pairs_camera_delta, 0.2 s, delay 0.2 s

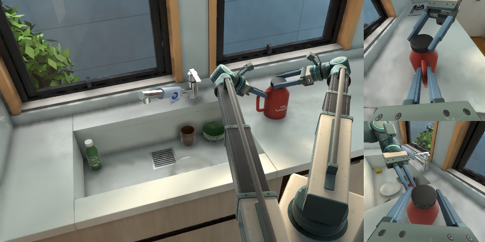R 400 -164 1351, -83 16 54, 35 -60 72, 62. L 338 -113 1358, 80 24 55, 35 57 -75, 14. Camera 1756, -6 -78 -63

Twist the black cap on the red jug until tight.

R: position x=+1 y=+0 z=+2 rotation rx=+0.7 ry=+14.2 rz=+10.9 grip=-9 | L: position x=+0 y=+0 z=-1 rotation rx=+0.3 ry=+0.2 rz=-0.1 grip=-14
